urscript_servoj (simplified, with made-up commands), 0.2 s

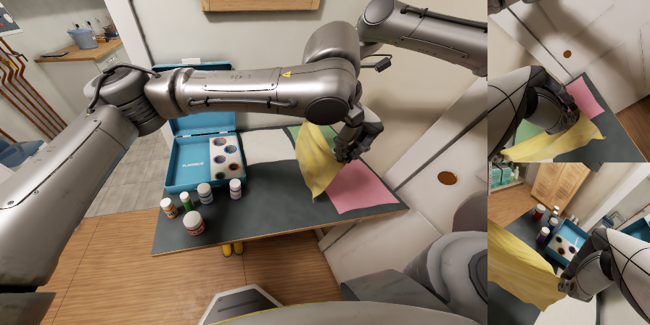R joints 83 86 -65 105 136 -73 -51, 560 -319 267, 0 2 -100, 3 100 2, 0, tips 16 33 134, 19 49 134, 7 49 135, -12 52 131. L joints 100 9 -61 108 80 -64 31, 364 -313 268, 0 -2 -100, 3 100 -1, 0, tips 18 -45 132, 25 -60 135, 6 -49 133, -12 -52 132. Torso joints 691. Base. Head -12 46. Camera 134 -20 541, 68 -14 -72, -20 -98 0
right: servoj([1.4561, 1.5083, -1.1307, 1.8279, 2.3662, -1.2826, -0.8971])
right: rq_move(255)
right: set_thumb([0.016, 0.033, 0.134])
right: set_index([0.019, 0.049, 0.134])
right: set_middle([0.007, 0.049, 0.135])
right: set_ring([-0.012, 0.052, 0.131])
left: servoj([1.7376, 0.1511, -1.0695, 1.8767, 1.4015, -1.1256, 0.5425])
left: rq_move(255)
left: set_thumb([0.018, -0.045, 0.132])
left: set_index([0.025, -0.060, 0.135])
left: set_middle([0.006, -0.049, 0.133])
left: set_ring([-0.012, -0.052, 0.132])
set_torso([0.691])
set_base([0.000, 0.000, 0.0000])
set_head([-0.2023, 0.7992])

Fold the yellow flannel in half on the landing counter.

right: servoj([1.4583, 1.5039, -1.1291, 1.8433, 2.3607, -1.2714, -0.8798])
right: set_thumb([0.018, 0.056, 0.126])
right: set_index([0.021, 0.039, 0.129])
right: set_middle([0.006, 0.045, 0.132])
left: servoj([1.7309, 0.1656, -1.0677, 1.8983, 1.4007, -1.1286, 0.5485])
left: set_thumb([0.019, -0.060, 0.126])
left: set_index([0.023, -0.048, 0.131])
left: set_middle([0.006, -0.047, 0.132])
left: set_ring([-0.012, -0.053, 0.132])
set_base([0.000, 0.000, 0.0001])
